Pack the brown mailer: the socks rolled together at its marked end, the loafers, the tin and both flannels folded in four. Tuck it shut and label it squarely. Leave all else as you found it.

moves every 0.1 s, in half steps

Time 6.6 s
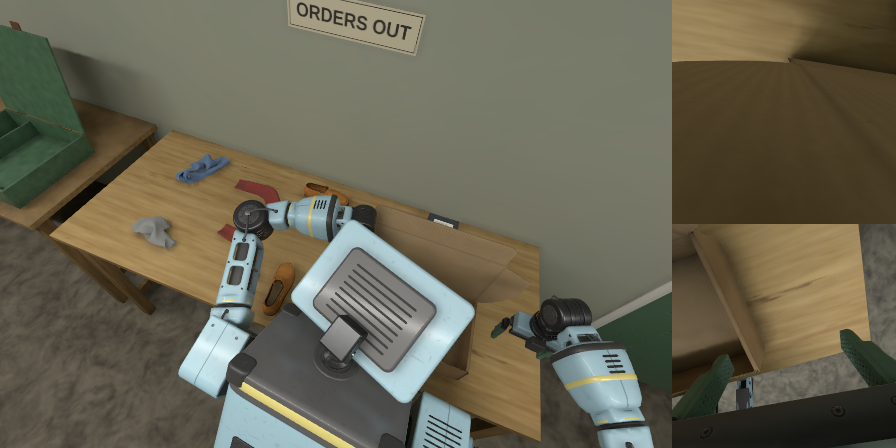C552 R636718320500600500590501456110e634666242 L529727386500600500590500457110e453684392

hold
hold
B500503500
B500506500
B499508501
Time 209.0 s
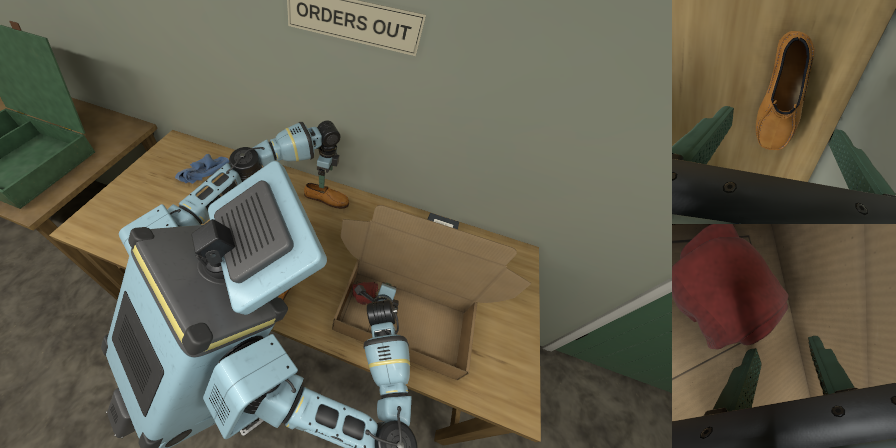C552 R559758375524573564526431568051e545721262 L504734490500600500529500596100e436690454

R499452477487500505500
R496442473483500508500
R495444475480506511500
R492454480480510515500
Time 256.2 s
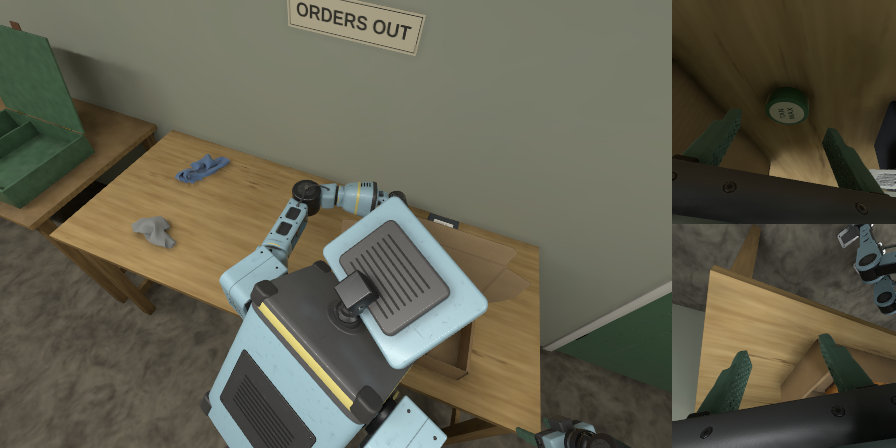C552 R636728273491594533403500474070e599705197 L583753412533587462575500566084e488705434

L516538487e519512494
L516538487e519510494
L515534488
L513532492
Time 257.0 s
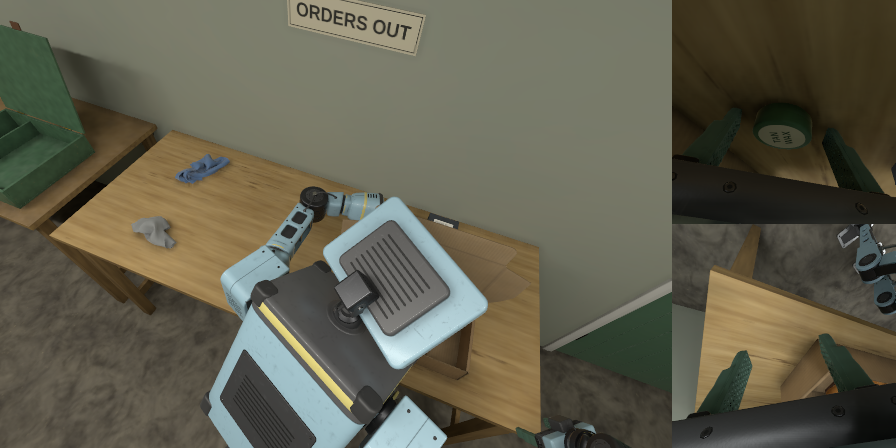C552 R636728273491594533403500474070e599705197 L588764408533587463575500566084e493710431

hold
L500500500500502500496
hold
L500500500500500500496
hold
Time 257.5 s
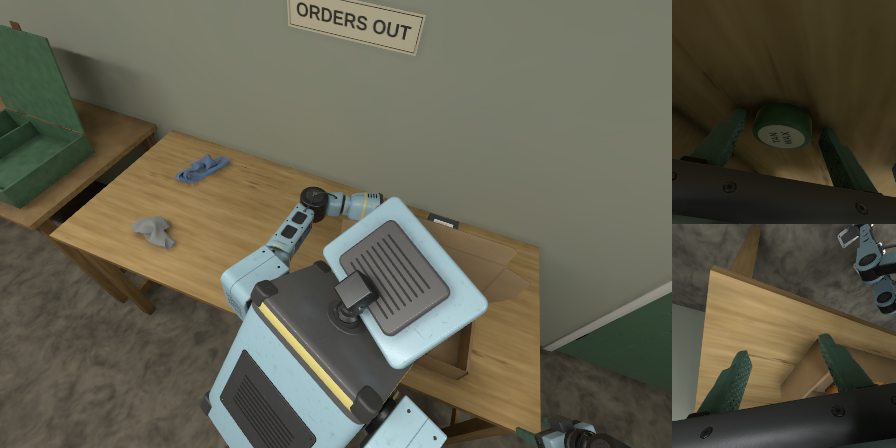C552 R636728273491594533403500474070e599705197 L588764408533587462575500566076e493710431

L500500500500500500496
hold
L500500500500500500496
hold
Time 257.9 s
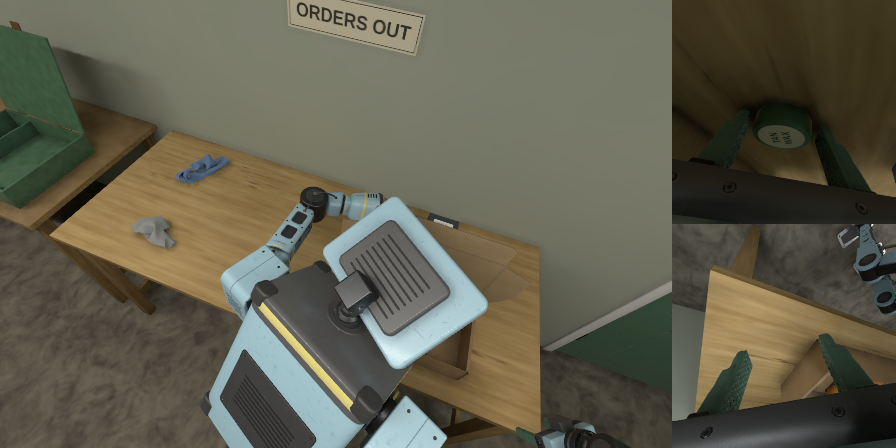C552 R636728273491594533403500474070e599705197 L588764408533587462575500566068e493710431

L500500500500500500496
hold
L500500500500500500496
hold
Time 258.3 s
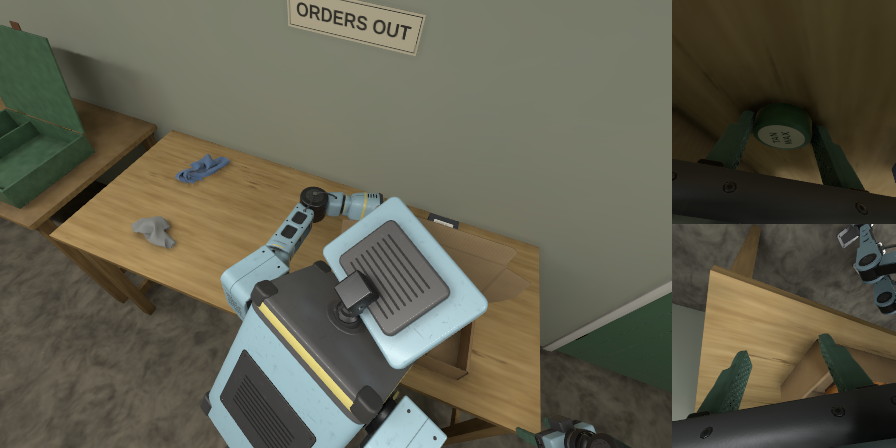C552 R636728273491594533403500474070e599705197 L588764408533587462575500566060e493710431

L500500500500500500496
hold
L500500500500500500496
hold
hold
L500500500500500500496
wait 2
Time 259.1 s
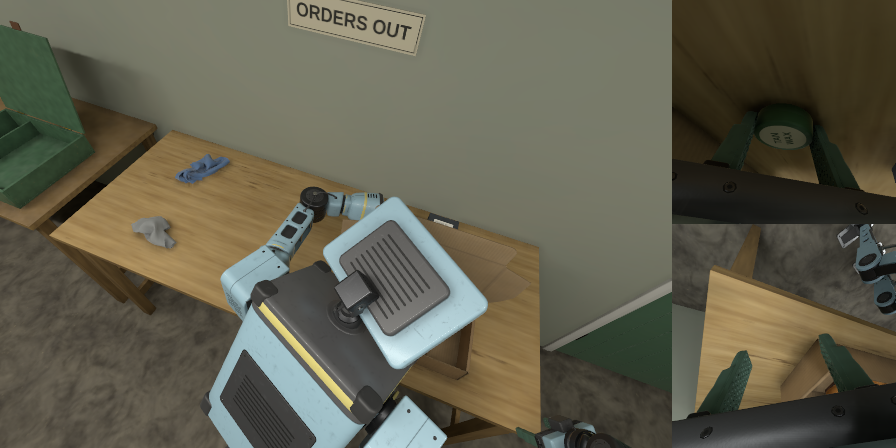C552 R636728273491594533403500474070e599705197 L588764408533587462575500566054e493710431

L495480507
L488458514
L469446525
L450446531500498500500
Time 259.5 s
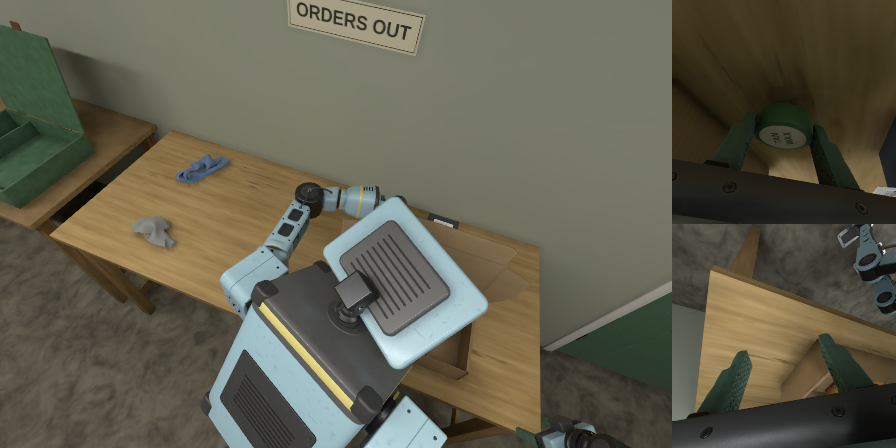C552 R636728273491594533403500474070e599705197 L583756412533587463575500566054e490707433

L435450535e430472520
L425460536500498500500e424476519
L421472534499496502500e422486515
L418478531499496502500e416490510
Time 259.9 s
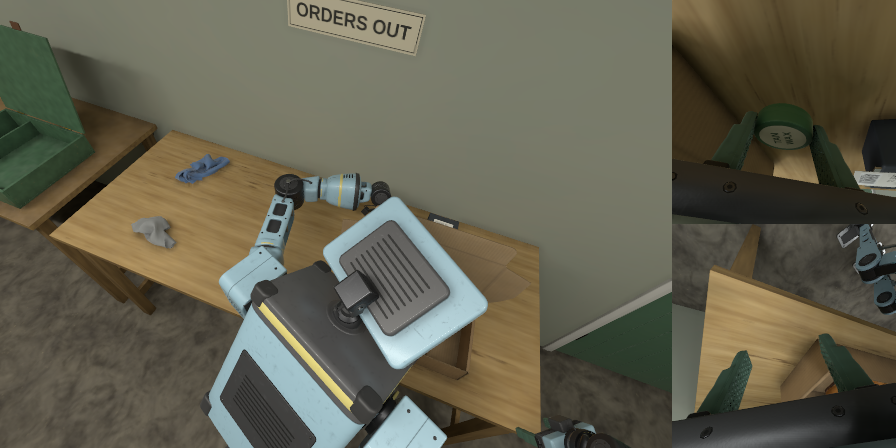C552 R636728273491594533403500474070e599705197 L566747420534587463573500568054e473702437

L417482533500496500500
L417482533
L417482533499498502500
L417480533499496502500
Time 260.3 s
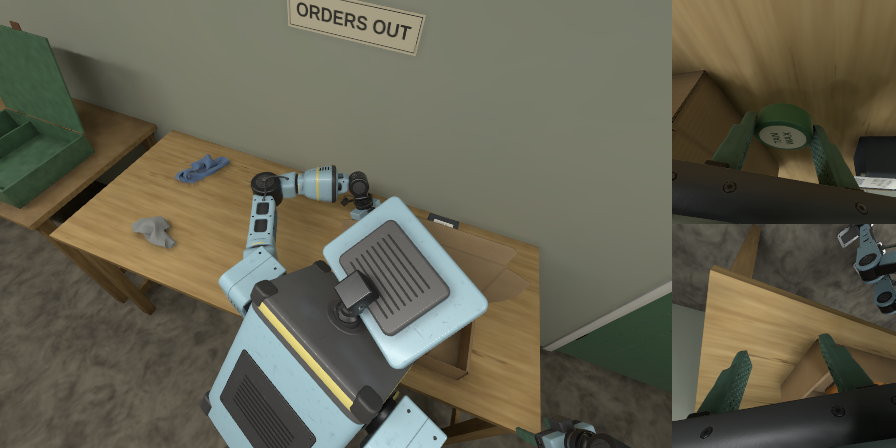C552 R636728273491594533403500474070e599705197 L550744426535587464572500570054e454701437

L417480533500496500500
L417480533500498500500
L415480532500498500500
L417482530500496500500e430492479
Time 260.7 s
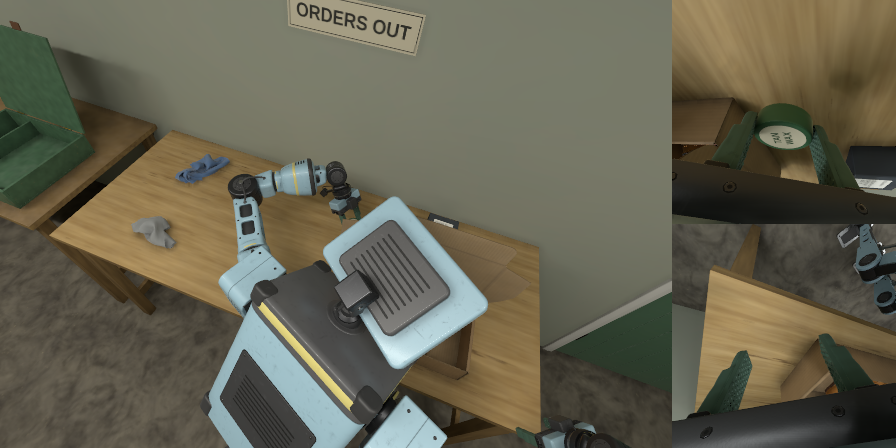C552 R636728273491594533403500474070e599705197 L531740433536587465570499572054e437701434

L415482525499496502500
L411482517
L410482504500506500500
L411482492500514500500
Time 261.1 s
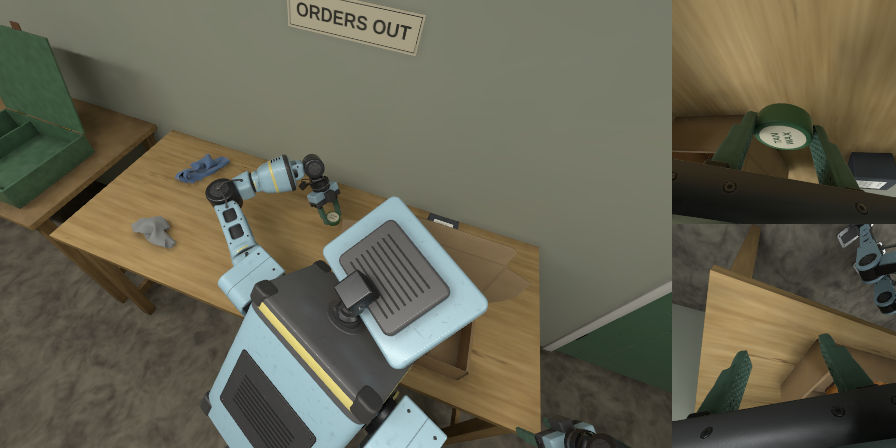C552 R636728273491594533403500474070e599705197 L512736437536586465570500572054e421701427

L412484484499518502500
L412486476499518502500
L419488474500518500500
L429488476500516500500
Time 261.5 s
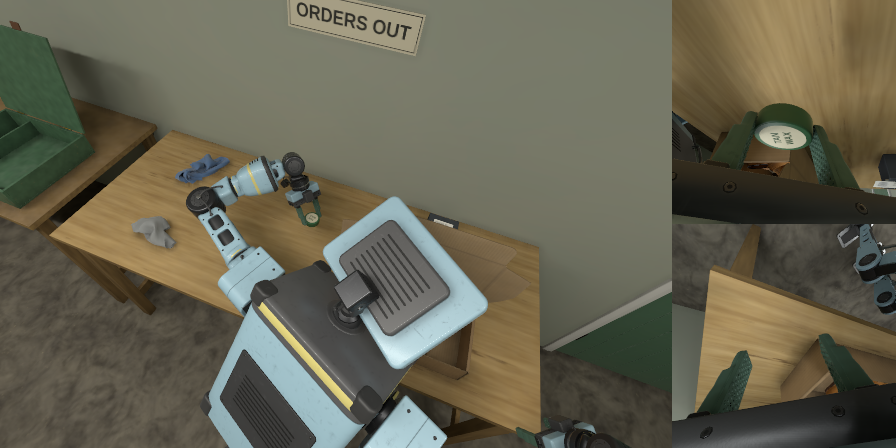C552 R636728273491594533403500474070e599705197 L490732431531587461580499561054e409702419

L446490483499512502500
L463492487499508502500
L481496492
L494500498500502500500
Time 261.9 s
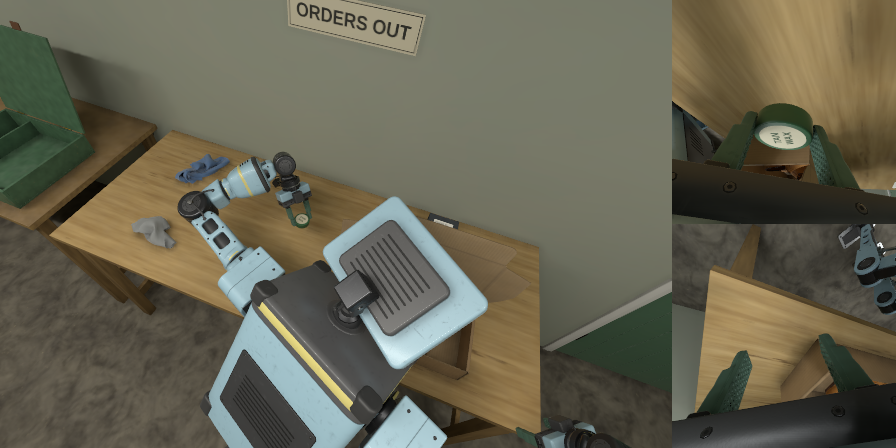C552 R636728273491594533403500474070e599705197 L483731429528587459583500556054e404703414

hold
hold
hold
B500497502
B499494506
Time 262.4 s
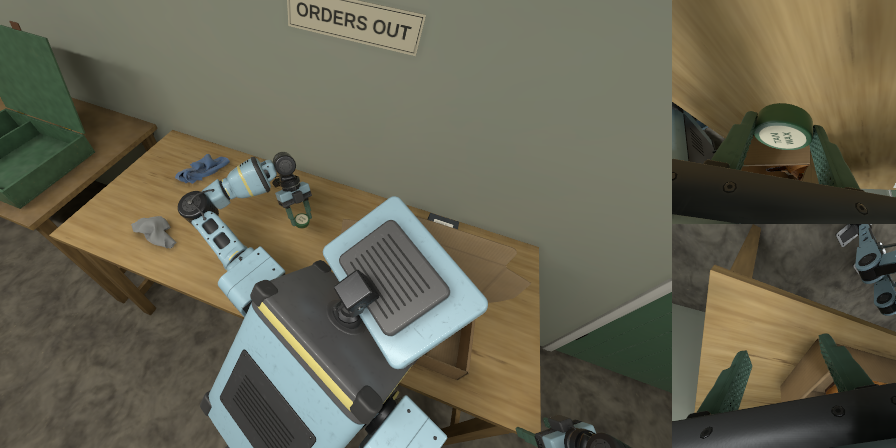C552 R636727273491594533403500474070e599705197 L483731429528587459583500556054e404703414

B499490510
B498486513
B498482517
B498478521
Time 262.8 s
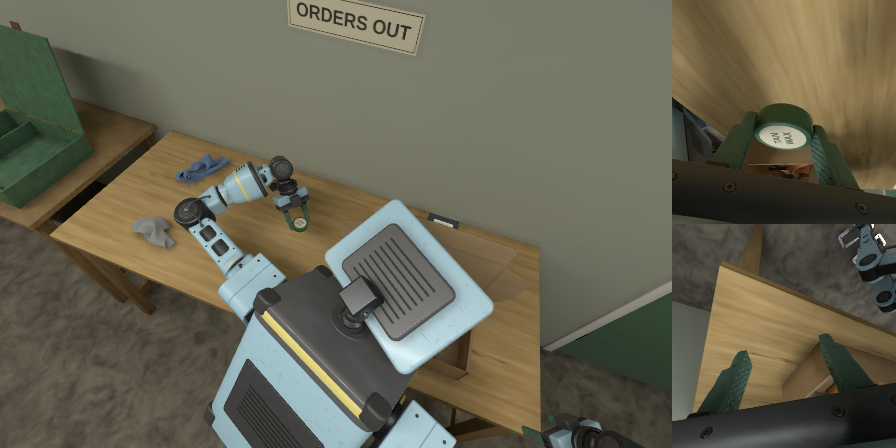C552 R641728274490594532405500470070e607705196 L482731424530587460580500560054e403703406

B497475524
B497472526
B497469529
B497467531
